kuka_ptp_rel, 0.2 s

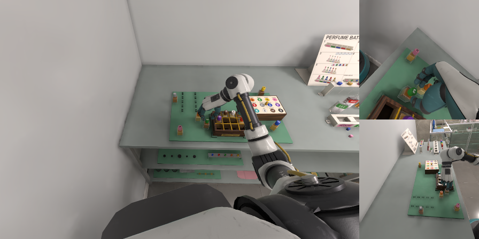R joints 19 29 99 65 -100 -57, 452 -282 95, 0 0 -100, 29 96 0, 27, tips 15 26 124, 23 68 126, 6 68 125, -10 40 66, -22 39 59. Torso joints 439. Base. Camera 64 -25 673, 57 -16 -80, -28 -96 0

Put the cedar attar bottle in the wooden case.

PTP_REL {A1 -1.37, A2 -0.28, A3 -0.23, A4 -1.52, A5 2.55, A6 1.38}
GRIP(27.1)
